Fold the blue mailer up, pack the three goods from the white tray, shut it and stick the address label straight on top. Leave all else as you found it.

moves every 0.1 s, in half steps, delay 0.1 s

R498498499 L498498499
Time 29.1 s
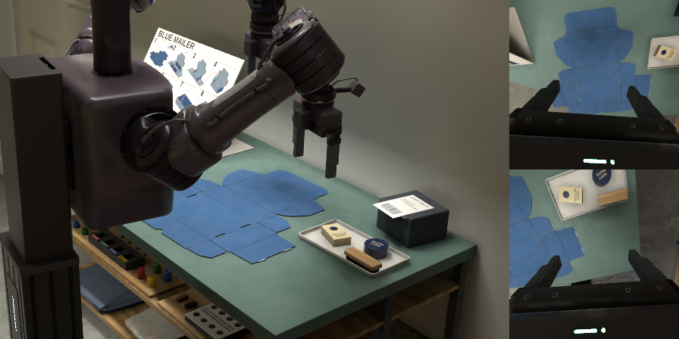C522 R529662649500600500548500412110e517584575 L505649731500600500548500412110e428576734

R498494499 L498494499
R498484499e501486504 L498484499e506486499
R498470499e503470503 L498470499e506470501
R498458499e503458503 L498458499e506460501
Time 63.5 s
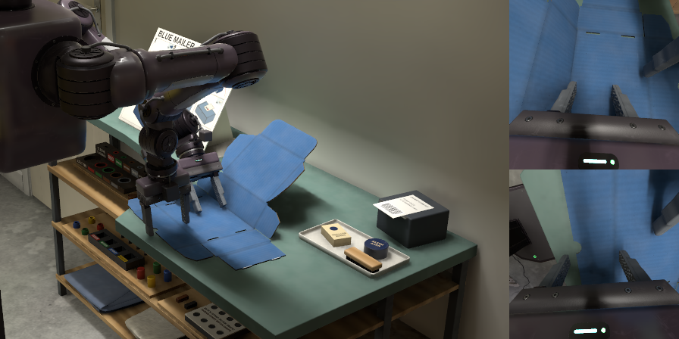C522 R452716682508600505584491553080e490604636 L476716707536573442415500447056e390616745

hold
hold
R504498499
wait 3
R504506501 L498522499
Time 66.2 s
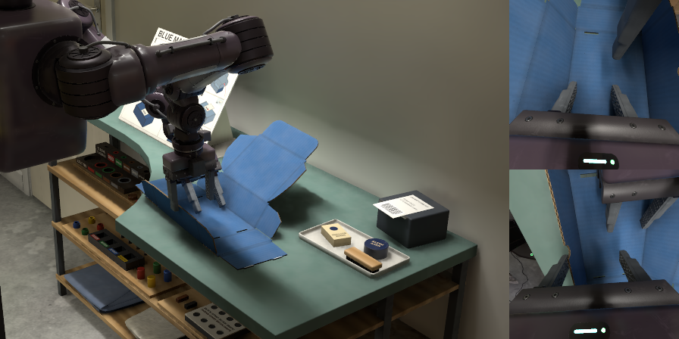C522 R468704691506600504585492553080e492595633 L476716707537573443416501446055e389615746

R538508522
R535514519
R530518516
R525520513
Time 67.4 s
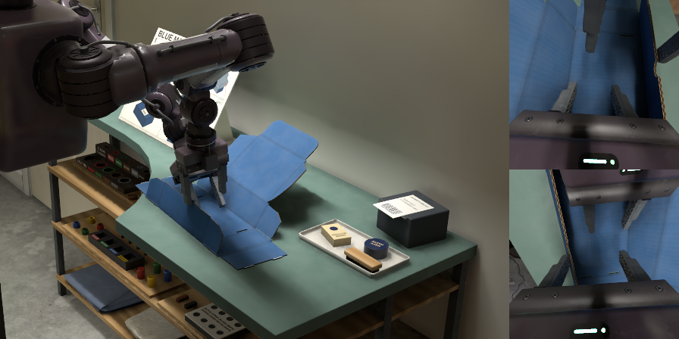C522 R471699693508600506585490553080e493592631 L476716707537573443416501447055e389615746

R490484492e500492498
R500498498499500502460e499502502
R501500498498500500460
R499500496500500500460
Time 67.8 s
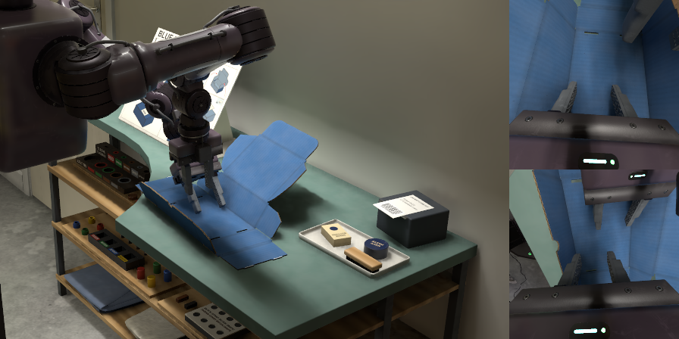C522 R470697692507600505585491553027e493591631 L476716707537573443416501447055e389615746

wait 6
R500500498
hold
hold
R504490466507522503500 L488508491
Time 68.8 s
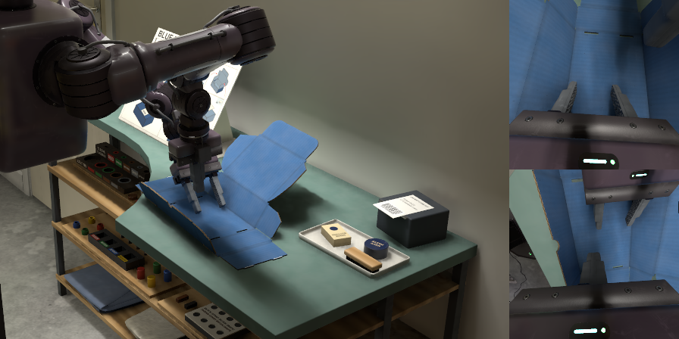C522 R469697692507600505585491553000e493591631 L476716707537573443416501447055e389615746

R509482430513544505500 L488494491505502503535
R506482412516552507500 L491484488510500506500
R499486408518552506500 L495476487514500509500
R491496410516552507500e525510404 L491482488522500513500
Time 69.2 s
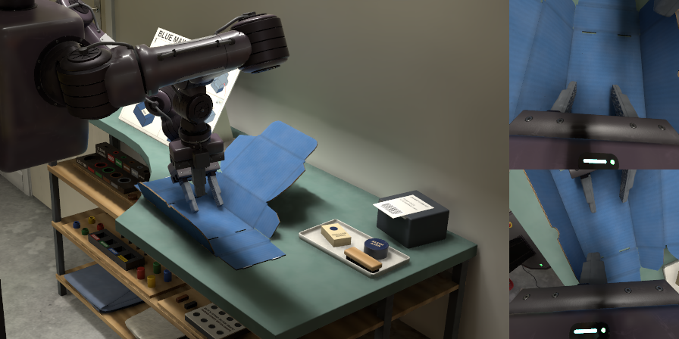C522 R470694678507599513597491523000e501592609 L474714705534577446415500447068e389610746

R486508413514550507500e517514412 L486494485529500518500
R485516417513548505500e511522415 L486500485531498519500e537480481
R485524419513544505500e506530419 L489502488529498518500
R491544436509528502500 L492506492517500512500
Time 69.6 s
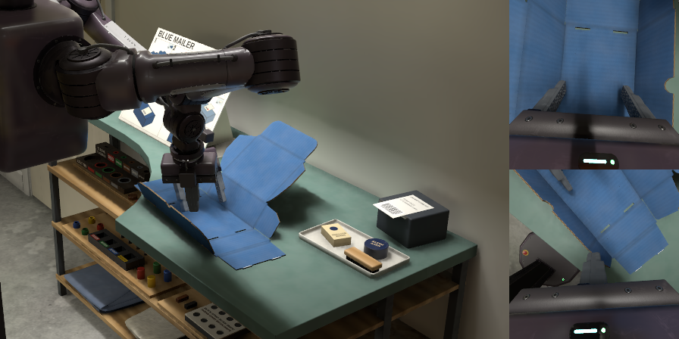C522 R468696659509597521599494485000e503596590 L472713702524590464416501446090e396604743

R501560459e501548459 L497508495507500504500
R504554481e496548474 L496518501
R501536498e500534490 L497526503
R499520504 L496524501
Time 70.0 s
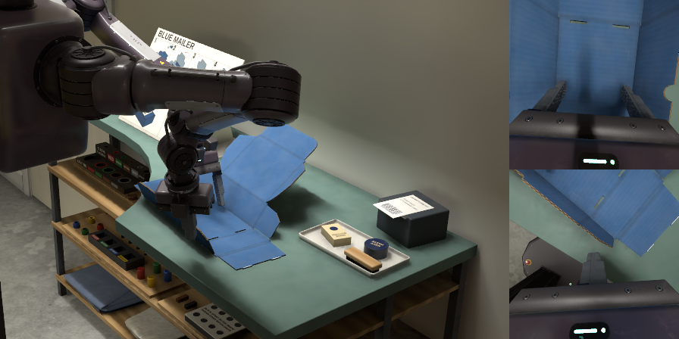C522 R468708651510597523597495477000e503605584 L471717702521593469416501446090e398606741

R501512504 L498518500
hold
L498518500
hold
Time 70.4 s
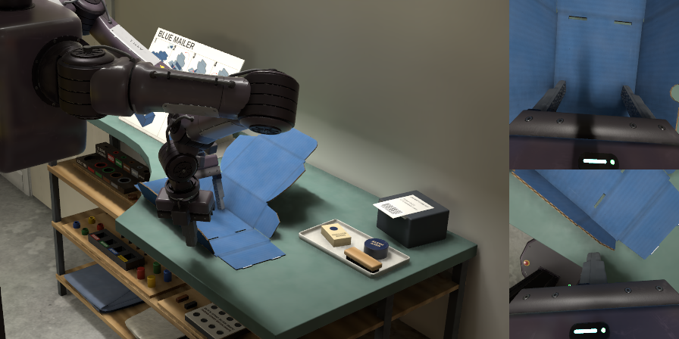C522 R468709651510597523597495477000e503606584 L471717702521593468416500446090e399607741

hold
hold
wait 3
R499500502
hold
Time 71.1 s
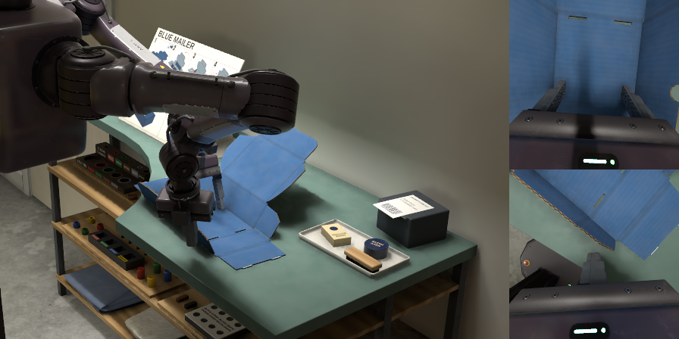C522 R468709652510597523597495477000e503606584 L471717702521593468416500446090e399607741

hold
hold
R535496529
R567494560500502502500
R559494570e503488538
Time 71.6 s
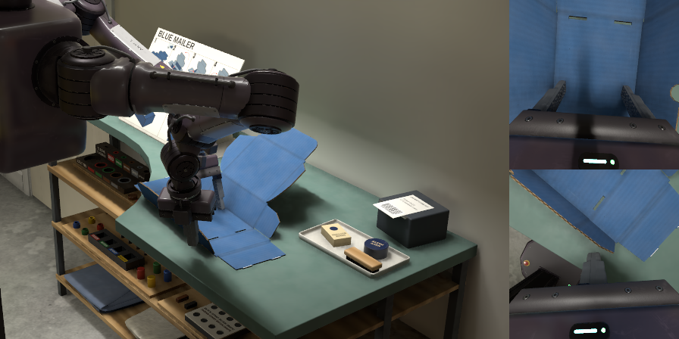C522 R475709658510597523597496476000e503605586 L471717702520593469416500446090e399607741

R534498568500500500500
R509498566
R489498560
R477498551
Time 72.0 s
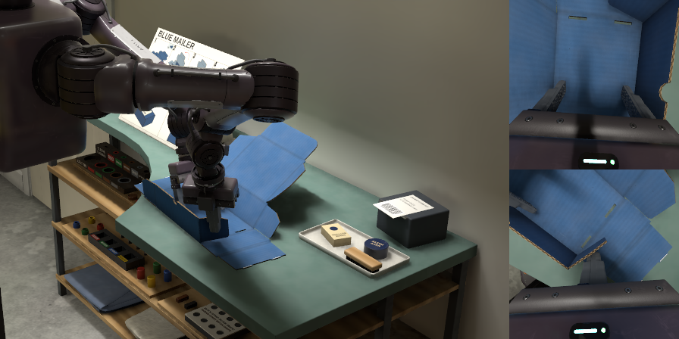C522 R479708670510597523597496476000e503605599 L471717702520593468416500446090e399606741

R474500537
R482500519
R496496501
R524474478e503478469
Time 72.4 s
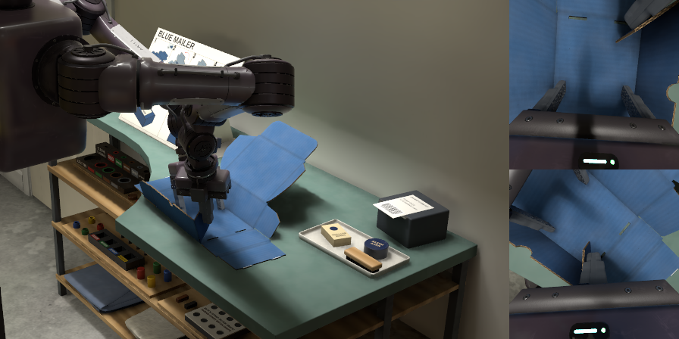C522 R475708677510597523597496476000e503606604 L471717702521593468416500446090e399606741

R547454463e508464439
R559458472501500498500e504474439
R565474489504502493500e503486458
R567484499504502493500e499486469
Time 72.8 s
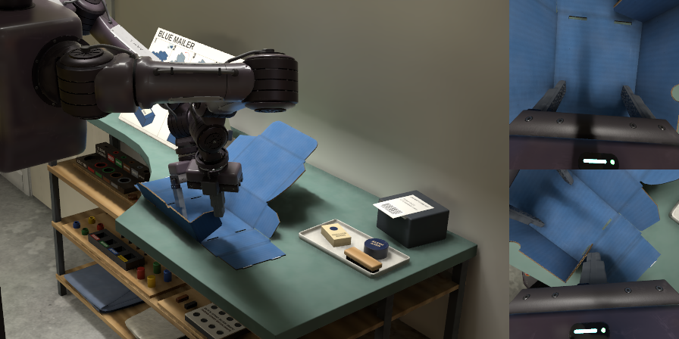C522 R485700671512596524597494476000e504600592 L471717702520593468416500446090e399606741

R562484502504500493500e500492473
R537490502e499496486
Re500496498
R500500500
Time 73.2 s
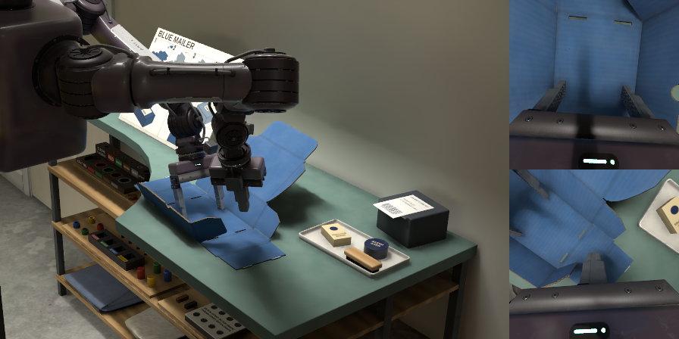C522 R496698671516595527597491475000e503599588 L471717702521593468416500446090e399607741

hold
hold
hold
R542506521503502495500
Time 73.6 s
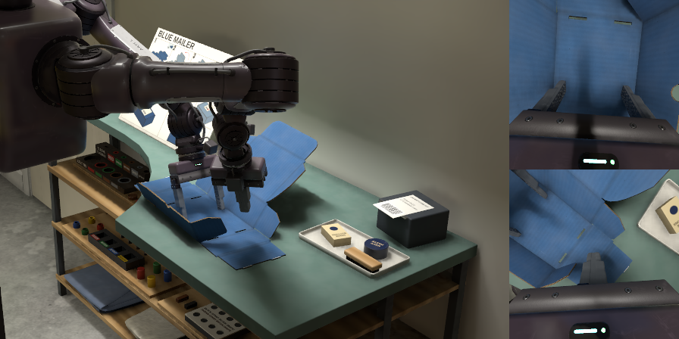C522 R496698671516595526596491475000e503599588 L471717702521593468416500446090e399606741

R581514541506502490500
R595520548507502488500
R590522545507502488500e501512533
R564540539
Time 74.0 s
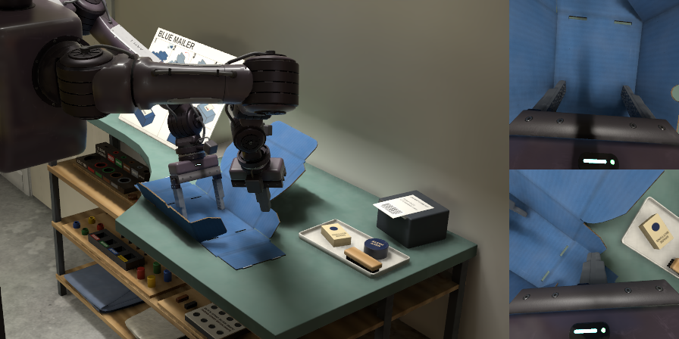C522 R512701679523593530595485473000e504601594 L471717702520593468416500446090e399607741

R529554528
R489538505
R462508486499500502500
R447496475499500504500
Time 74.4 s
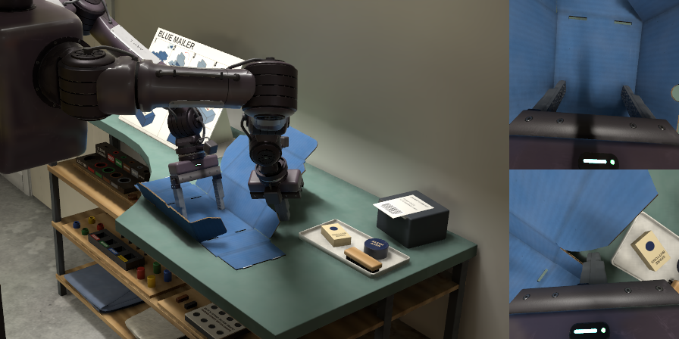C522 R517709683525592531595484473000e504605597 L471717702520593468416500446090e399607741

R437502476497498507500e502494491
R427508484494498508500
R429504502494498508500
R432502518493498512500
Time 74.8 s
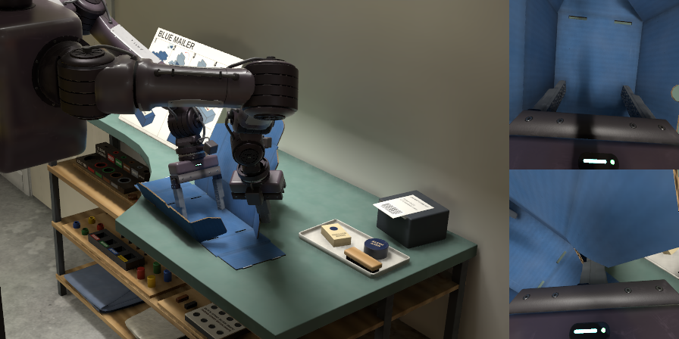C522 R504708679521594529596487474000e504604597 L471717702520593469416500446090e399606741

R441502530491498514500
R458500539493498512500
R472498537494498510500
R485498524
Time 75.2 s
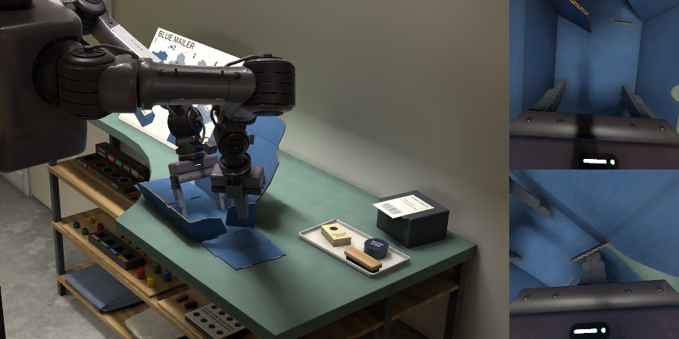C522 R493708686512596524597494476000e502606607 L471717702520593468416500446090e399606741

R497496503
R510476471e508478472
R518456443500502502540
R514464435499518506540
